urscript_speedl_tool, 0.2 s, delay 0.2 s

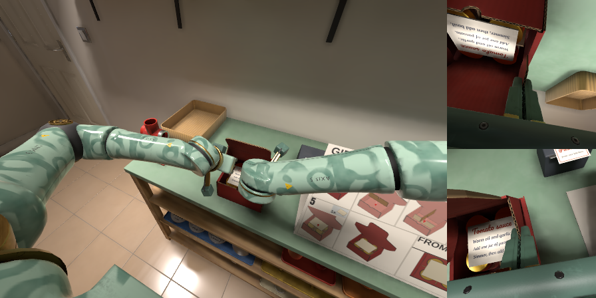R 132 438 343, 29 74 61, 90 1 -45, 2. L 5 434 408, 29 74 61, -90 0 43, 2. Base. Head 25 43. Camera 580, 0 68 74, 100 0 0

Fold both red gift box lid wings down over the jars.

speedl(in_tool([0.003, 0.002, 0.003, -0.01, 0.00, 0.01]), a=5) # right
rq_move(255) # right
speedl(in_tool([-0.011, 0.002, -0.005, -0.05, -0.04, -0.02]), a=5) # left
rq_move(255) # left
set_base([0.000, 0.000, 0.00])
set_head([0.00, 0.00])
